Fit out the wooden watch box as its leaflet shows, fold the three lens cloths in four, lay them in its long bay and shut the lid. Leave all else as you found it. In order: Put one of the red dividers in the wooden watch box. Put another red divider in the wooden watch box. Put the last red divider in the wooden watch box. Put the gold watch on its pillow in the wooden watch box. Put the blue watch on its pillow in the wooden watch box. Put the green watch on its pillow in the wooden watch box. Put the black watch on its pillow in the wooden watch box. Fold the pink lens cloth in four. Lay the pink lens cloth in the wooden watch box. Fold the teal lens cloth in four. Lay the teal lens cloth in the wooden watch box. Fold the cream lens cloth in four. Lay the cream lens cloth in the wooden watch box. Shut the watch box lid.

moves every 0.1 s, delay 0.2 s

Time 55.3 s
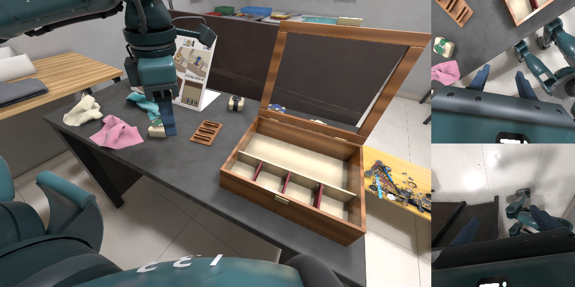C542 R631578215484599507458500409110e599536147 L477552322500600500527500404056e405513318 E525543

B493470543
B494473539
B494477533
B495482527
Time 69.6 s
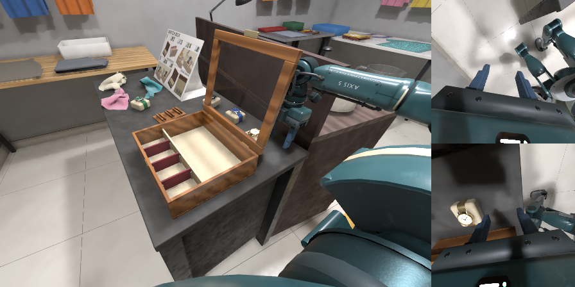C539 R549591364490599494556500417058e606538314 L409553255500600500597500475056e379514189 E466540

hold
hold
R497501505500501500500
R492501511
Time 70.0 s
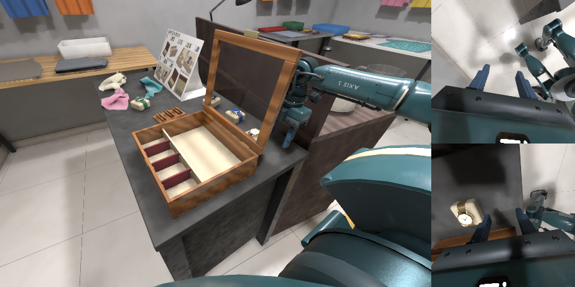C539 R549591364490599493556500417053e606538314 L409553255500600500597500475056e379514189 E466540

R488501517500501500500
R486502520500501500503
R484502522500502500500
R484502522500502500496
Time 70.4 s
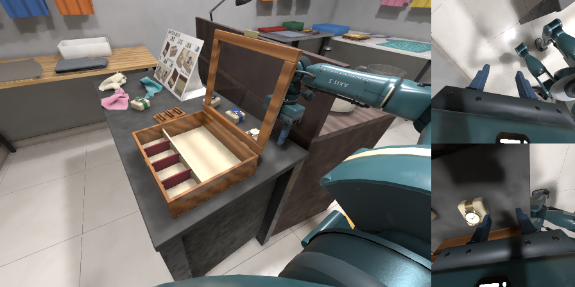C539 R546592369490599493555500417054e603539317 L409553255500600500597500475056e379514189 E466540

R484502522e481500518
R485502521501501500500e481499517
R487503517501501500500e484500513
R490505513500501500497e487501510
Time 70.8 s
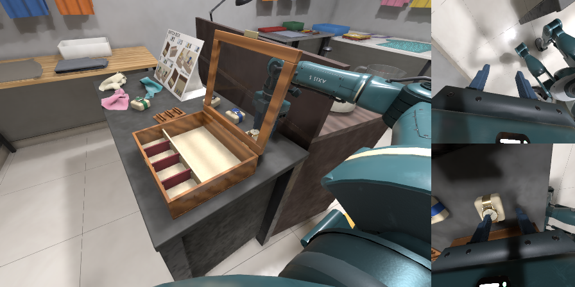C539 R539593379489599493553500415052e595541325 L409554255500600500597500475056e379514188 E466540

R494505508500501500500
R497504504
hold
hold
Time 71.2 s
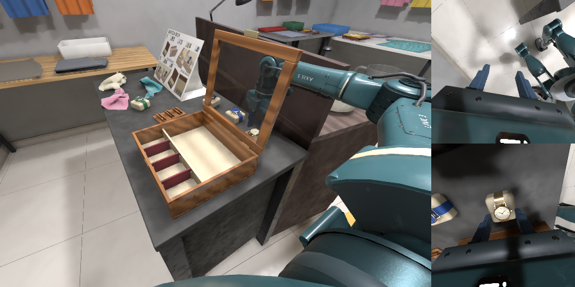C539 R535594384489599493552500415049e589540330 L409553255500600500597500475056e379514188 E466540

R500500500
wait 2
R500501500
R500503500
R500503500
R500503500
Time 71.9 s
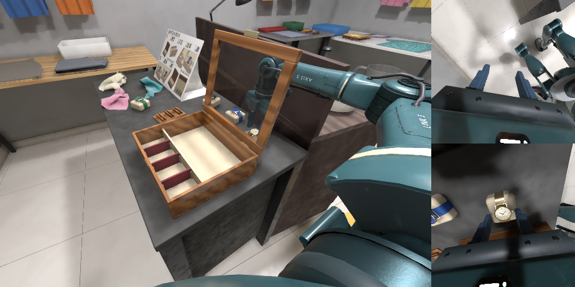C539 R535595384489599494552500415049e589541330 L409553255500600500597500475056e379514189 E466540

R500503499
R500503499
R500503500
R500503500
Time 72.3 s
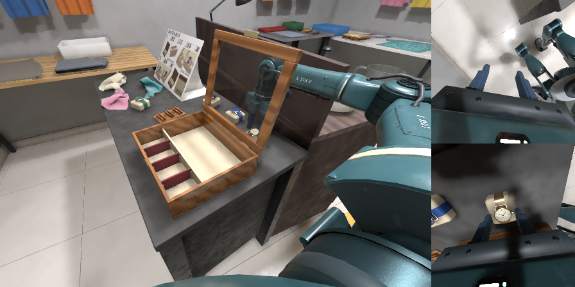C539 R535596384489599494552500415049e589541330 L409553255500600500597500475056e379514189 E466540

R500503500
R500503500
R500503500
R500500500
